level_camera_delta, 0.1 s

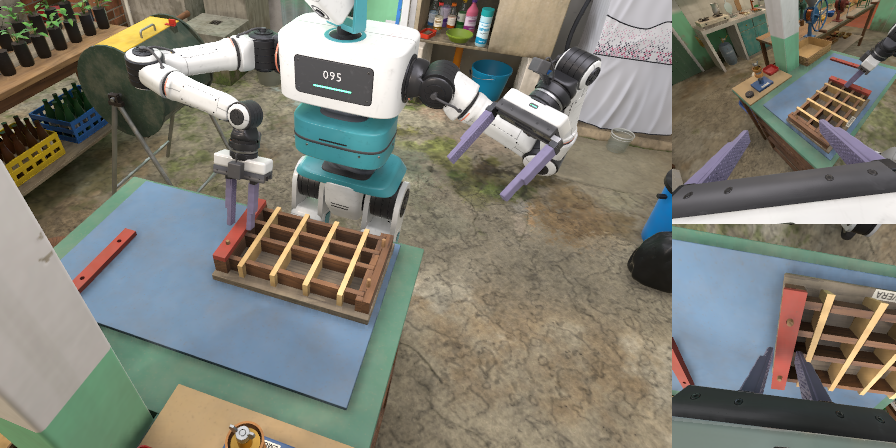R -216 744 803, -10 94 -33, 95 -1 -32, 41. L 287 509 695, -65 64 -41, -54 0 84, 128. Base. Camera 1701, 1 68 73, 100 -2 0

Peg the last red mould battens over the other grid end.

R500470500 L500500500 B500500500
